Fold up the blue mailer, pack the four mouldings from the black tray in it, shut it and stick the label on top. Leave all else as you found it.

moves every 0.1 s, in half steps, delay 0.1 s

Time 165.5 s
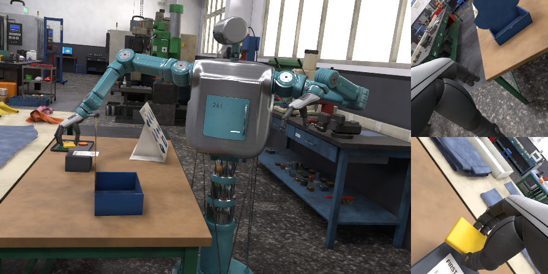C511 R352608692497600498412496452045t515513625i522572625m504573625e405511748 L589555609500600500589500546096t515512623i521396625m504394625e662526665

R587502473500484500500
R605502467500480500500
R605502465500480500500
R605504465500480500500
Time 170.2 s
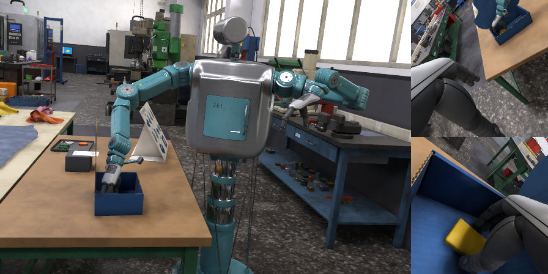C511 R426632591500600496484496401059t515509624i521583626m504584625e420546678 L589555609500600500589500546096t515512623i521396625m504394625e662526665

R502402519500504500500t500498500i500503500m500503500
R501424543500510500500t500495500i500506500m500506500e460456547
R500448571502516500500
R493472593502520498500m500503500
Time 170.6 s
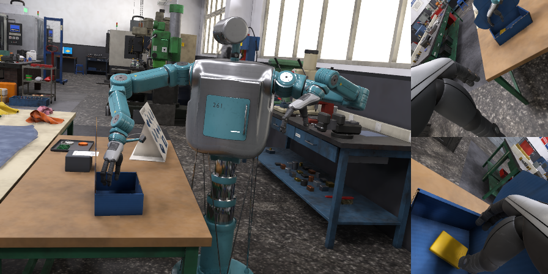C511 R426612596499600496480495402064t515507624i521586626m504587625e411536686 L589555609500600500589500546096t515512623i521396625m504394625e662526665

R487488603500524498500
R482498609500526500500
R477502610502524500500
R477504610502524498500
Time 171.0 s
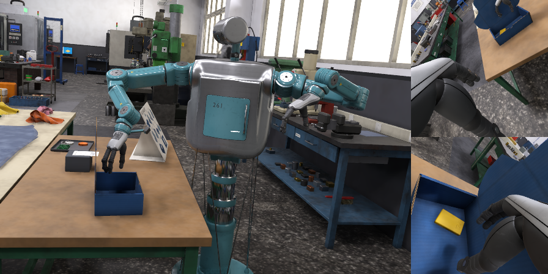C511 R424608614499600496466495406070t515504624i521589626m504589625e403533703 L589555609500600500589500546096t515512623i521396625m504394625e662526665

R477504610502524498500
R476502607500526500500
R476502607500526500500
R476502607502524500500
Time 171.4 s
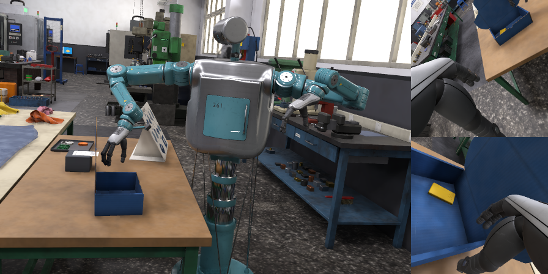C511 R418609640498600496448496415070t515504624i521589626m504589625e400529721 L589555609500600500589500546096t515512623i521396625m504394625e662526665

R476502607502524498500
R469502602502524498500
R461502592502524500500e513466566
R449502577500526500500e515470558
